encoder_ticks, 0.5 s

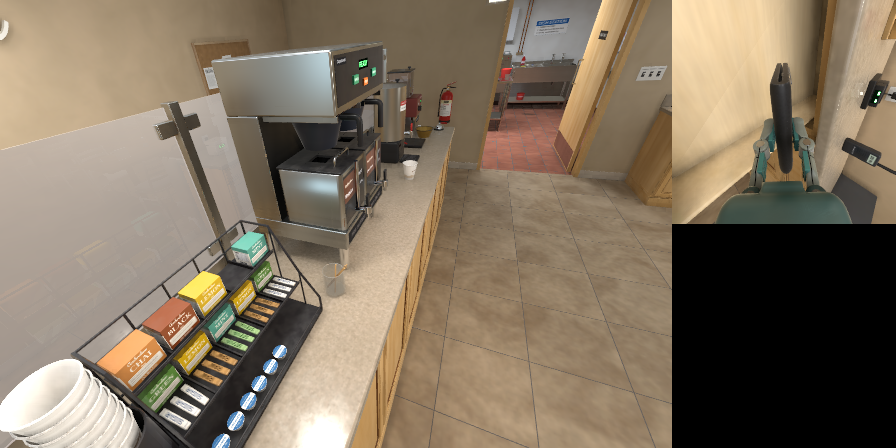R joints -57 44 92 -72 40 24, 470 465 871, 72 -1 -69, 69 0 72, 16. Base. Camera -1499 3163 1800, 38 -74 -55, -91 -40 -9
1403,2550,3094,1230,2499,2319,16,0,0,2048

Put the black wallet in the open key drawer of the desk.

1448,2682,2946,1305,2459,2218,0,0,0,2048
